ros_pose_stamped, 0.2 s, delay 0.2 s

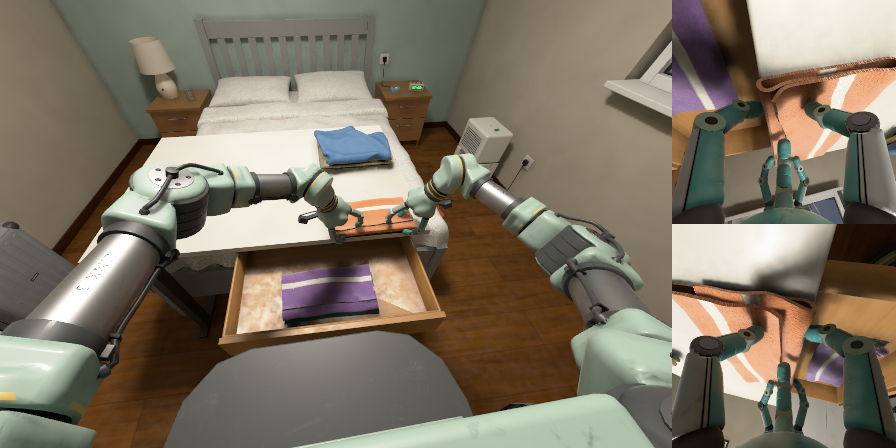R 596 -283 857, 19 37 -91, -89 46 0, 54, tips 0 -35 147, 30 18 146, -30 17 147. L 597 -113 857, 19 -38 -91, 89 47 0, 54, tips 0 35 146, 30 -17 146, -30 -17 146. Base. Head -8 48. Camera 105 -14 1434, 66 -9 -75, -14 -99 0
right_pose: {position: {x: 0.5962, y: -0.2827, z: 0.8572}, orientation: {x: -0.506, y: 0.835, z: 0.112, w: 0.184}}
right_gripper: {position: 0.0536}
right_thumb: {thumb_x: 0.0000, thumb_y: -0.0345, thumb_z: 0.1466}
right_index: {index_x: 0.0304, index_y: 0.0176, index_z: 0.1464}
right_middle: {middle_x: -0.0301, middle_y: 0.0173, middle_z: 0.1465}
left_pose: {position: {x: 0.5965, y: -0.1131, z: 0.8569}, orientation: {x: 0.504, y: 0.836, z: -0.114, w: 0.184}}
left_gripper: {position: 0.0539}
left_thumb: {thumb_x: 0.0000, thumb_y: 0.0350, thumb_z: 0.1462}
left_index: {index_x: 0.0301, index_y: -0.0174, index_z: 0.1464}
left_middle: {middle_x: -0.0304, middle_y: -0.0174, middle_z: 0.1460}
base: {forward: 0.0000, left: 0.0000, turn_left: 0.000}
head: {pan: -0.141, tilt: 0.836}

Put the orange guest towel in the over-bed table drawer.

right_pose: {position: {x: 0.6007, y: -0.2861, z: 0.8544}, orientation: {x: -0.506, y: 0.835, z: 0.112, w: 0.184}}
right_gripper: {position: 0.0408}
right_thumb: {thumb_x: 0.0000, thumb_y: -0.0271, thumb_z: 0.1466}
right_index: {index_x: 0.0253, index_y: 0.0151, index_z: 0.1464}
right_middle: {middle_x: -0.0251, middle_y: 0.0147, middle_z: 0.1465}
left_pose: {position: {x: 0.6012, y: -0.1101, z: 0.8542}, orientation: {x: 0.504, y: 0.836, z: -0.114, w: 0.183}}
left_gripper: {position: 0.0432}
left_thumb: {thumb_x: 0.0000, thumb_y: 0.0292, thumb_z: 0.1462}
left_index: {index_x: 0.0251, index_y: -0.0149, index_z: 0.1464}
left_middle: {middle_x: -0.0274, middle_y: -0.0154, middle_z: 0.1460}
base: {forward: 0.0001, left: 0.0001, turn_left: 0.000}
head: {pan: -0.142, tilt: 0.836}
